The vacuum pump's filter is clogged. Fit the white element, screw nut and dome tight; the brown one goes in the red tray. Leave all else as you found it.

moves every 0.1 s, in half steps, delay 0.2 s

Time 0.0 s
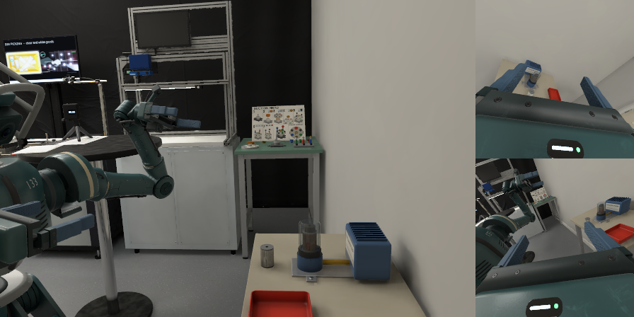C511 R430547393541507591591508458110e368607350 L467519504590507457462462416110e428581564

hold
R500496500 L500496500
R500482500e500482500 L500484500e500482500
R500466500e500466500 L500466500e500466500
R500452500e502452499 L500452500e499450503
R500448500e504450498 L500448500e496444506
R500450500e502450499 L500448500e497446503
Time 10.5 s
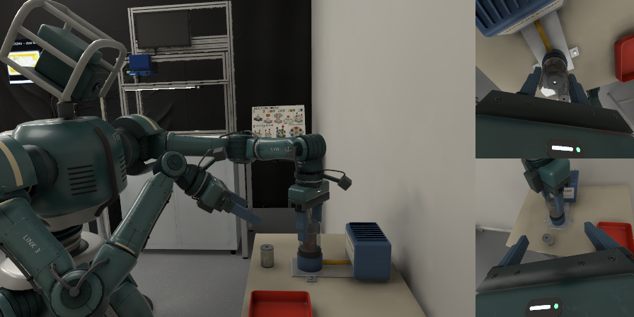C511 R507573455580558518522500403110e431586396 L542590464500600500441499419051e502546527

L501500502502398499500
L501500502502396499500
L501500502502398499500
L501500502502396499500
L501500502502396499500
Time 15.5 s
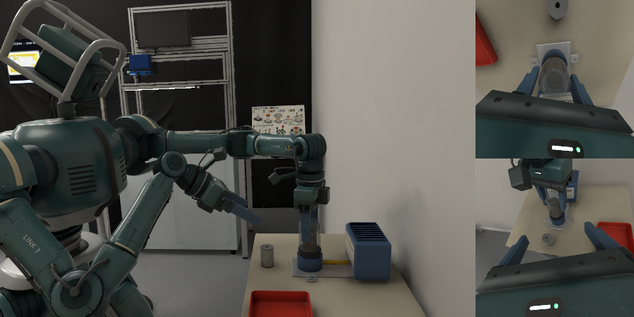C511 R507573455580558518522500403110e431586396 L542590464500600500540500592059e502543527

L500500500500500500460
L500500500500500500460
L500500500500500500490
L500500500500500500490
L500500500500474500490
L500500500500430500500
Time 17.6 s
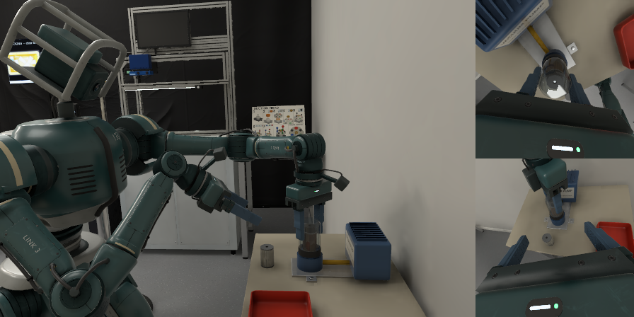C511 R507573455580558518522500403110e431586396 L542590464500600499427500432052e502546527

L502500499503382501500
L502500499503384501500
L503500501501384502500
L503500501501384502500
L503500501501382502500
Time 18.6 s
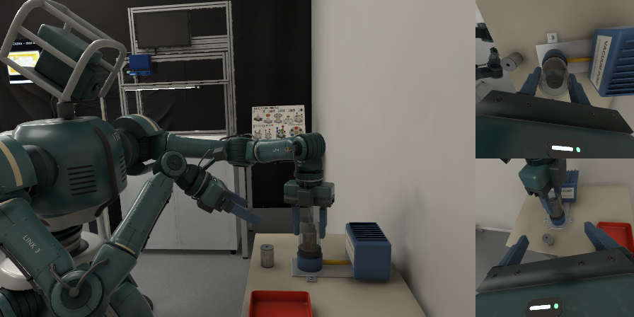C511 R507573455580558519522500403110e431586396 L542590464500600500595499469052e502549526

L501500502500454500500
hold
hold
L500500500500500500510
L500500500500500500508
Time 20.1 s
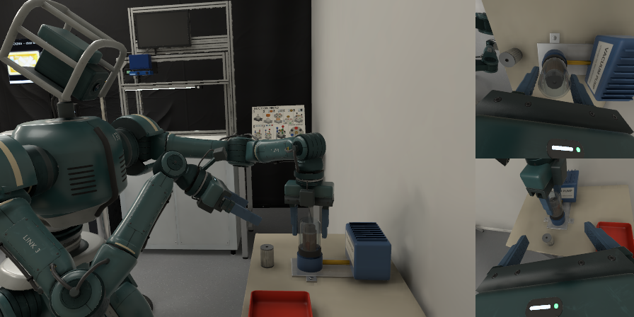C511 R507573455580558518522500403110e431586396 L542590464500600500592500460060e502548526

L500500500500616500500
L500500500500616500500
L500498500500616500500
L500500500500616500500
L500500500500616500500
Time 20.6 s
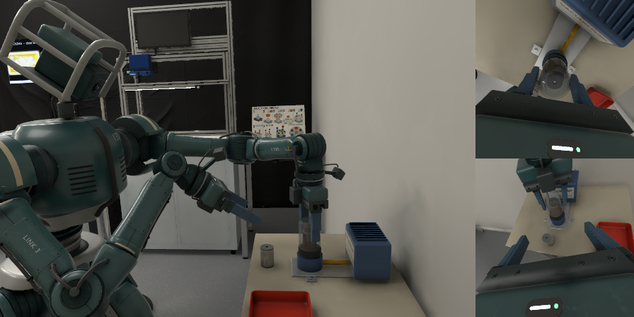C511 R507573455580558518522500403110e431586396 L542590464500600500511500401060e502547527

L500500500501618502500
L500500500501616502500
L500500500498616501500
L500500500498616501500
L500500500500618500500
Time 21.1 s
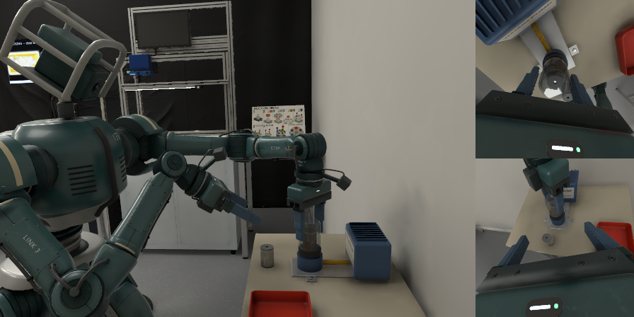C511 R507573455580558518522500403110e431586396 L542590464500600501420500441060e502545527

L500500500500618500500
L500500500500616500500
L500500500500614500500
L500500500501616502500
L500500500501616502500
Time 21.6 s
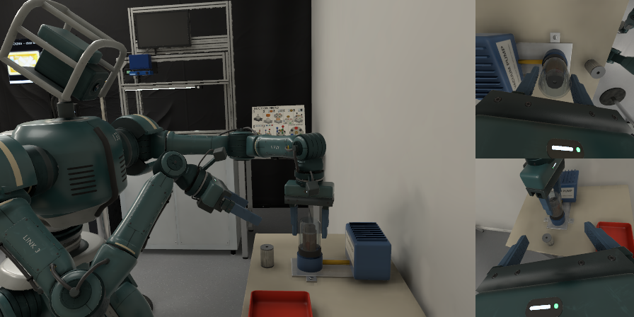C511 R507573455580558518522500403110e431586396 L542590464500600500409500540060e502544527

L500500500500616500500
L500500500498616501500
L500500500500618500500
L500500500500608500500
L500500500500570500500
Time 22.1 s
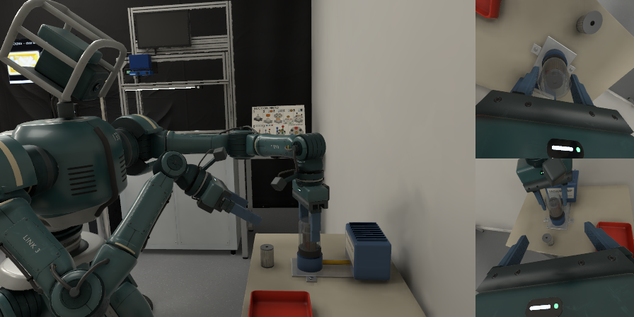C511 R507573455580558519522500403110e431586396 L542590464500600500499500600060e502543527

L501500502500526500500
hold
L500500500500500500460
L500500500501500502460
L500500500501500502460
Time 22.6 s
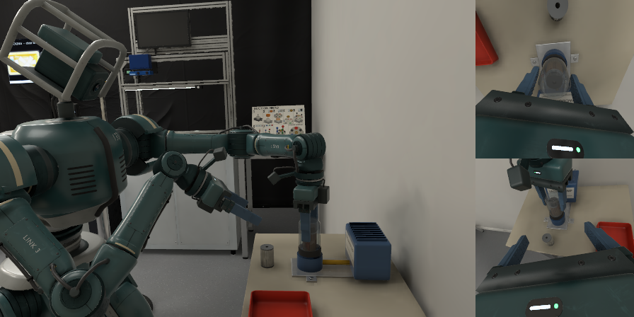C511 R507573455580558518522500403110e431586396 L542590464500600500540500592060e502542528

L500500500500500500490
L500500500500492500490
L500500500500454500490
L500500500500410500500
L500500500500388500500
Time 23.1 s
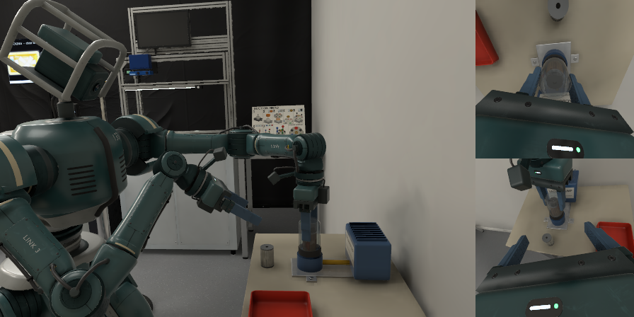C511 R507573455580558518522500403110e431586396 L542590464500600500538500592052e502542527

L500500500500384500500
L500500500502384499500
L500500500502384499500
L500500500502384499500
L500500500502384499500
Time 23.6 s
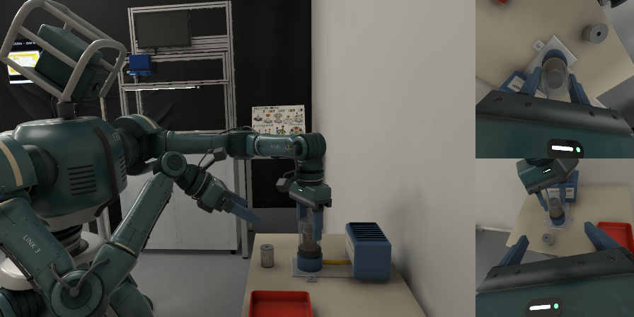C511 R507573455580558518522500403110e431586396 L542590464500600500449500586052e502543527

L500500500502384499500
L500500500502384499500
L500500500502384499500
L500500500502384499500
L500500500502382499500
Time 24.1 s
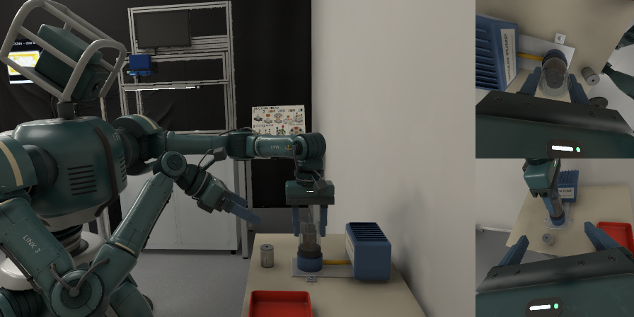C511 R507573455580558518522500403110e431586396 L542590464500600499400500499052e502544527

L500500500502382499500
L500500500502384499500e499512494
Re502494495 L500500500502384499500
L500500500501384502500
L500500500501384502500
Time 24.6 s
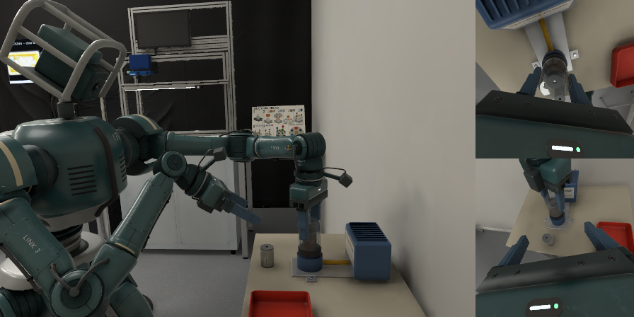C511 R507573455580558518522500403110e431586396 L542590464500600499451500413052e502546527

L500500500500384500500
L500500500500382500500
L500500500501382502500
L500500500500384500500
L500500500500384500500
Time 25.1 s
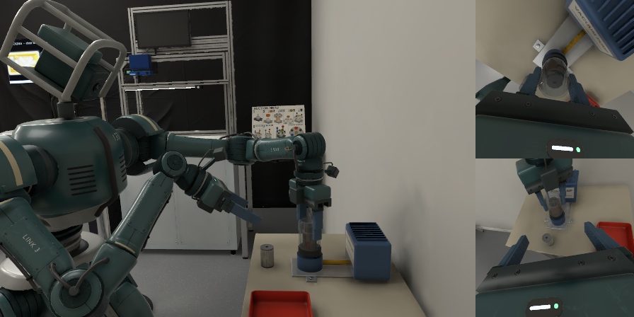C511 R507573455579558519522500403110e431586395 L542590464500600500551499414052e502548527

L500500500500384500500
L500500500500382500500
L500500500500390500500
L500500500500430500500
L500500500500474500500
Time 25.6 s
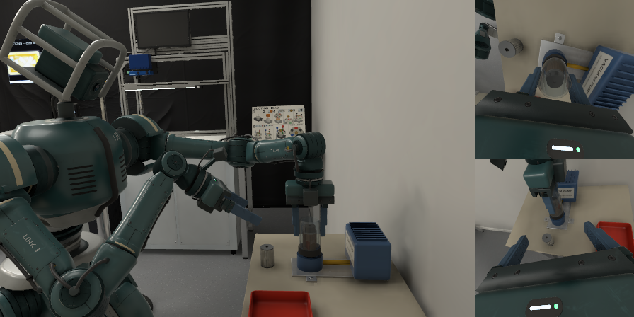C511 R507573455580558518522500403110e431586395 L542589464500600500599500511052e502550526

hold
hold
L500500500500500500510
L500500500500500500508
hold
